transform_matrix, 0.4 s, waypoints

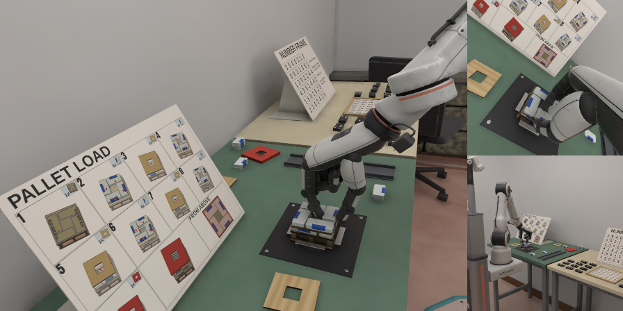R 527 263 63, 0 0 -100, 100 -2 0, 9, tips 22 45 176, 22 87 178, 10 64 90, -14 60 80, -31 59 72. Base. Camera 419 871 483, 41 -81 -42, -90 -42 -9
matrix: 0.021 1.000 -0.002 0.527 1.000 -0.021 0.005 0.263 0.005 -0.002 -1.000 0.063; gripper: 0.009; thumb: 0.022 0.045 0.176; index: 0.022 0.087 0.178; middle: 0.010 0.064 0.090; ring: -0.014 0.060 0.080; little: -0.031 0.059 0.072
base: 0.000 0.000 0.000

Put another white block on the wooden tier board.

matrix: 0.021 1.000 0.000 0.526 1.000 -0.021 0.005 0.263 0.005 0.000 -1.000 0.061; gripper: 0.000; thumb: 0.022 0.047 0.176; index: 0.022 0.084 0.177; middle: 0.010 0.063 0.090; ring: -0.014 0.060 0.079; little: -0.030 0.059 0.073
